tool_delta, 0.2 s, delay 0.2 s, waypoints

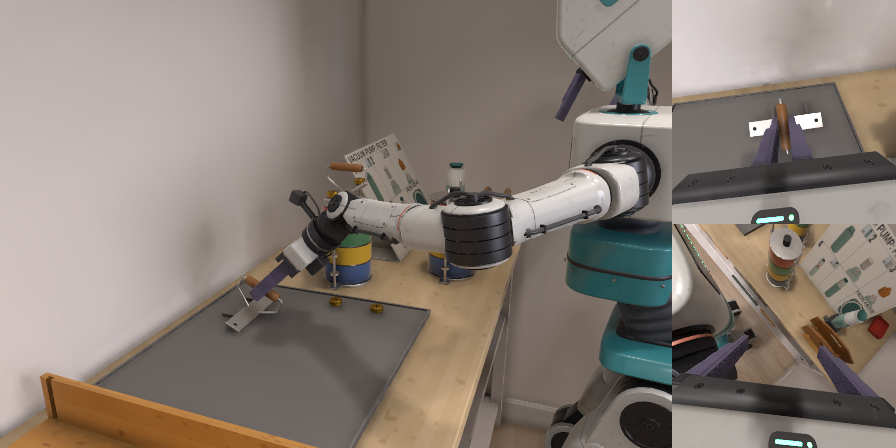R 593 178 1367, -39 92 1, -32 -15 94, 128. L -157 450 1012, -67 69 27, 37 0 93, 17. Base. Camera 1376, -1 30 95, 100 2 0

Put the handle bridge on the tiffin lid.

R500500500500500500500 L558502445500500500483
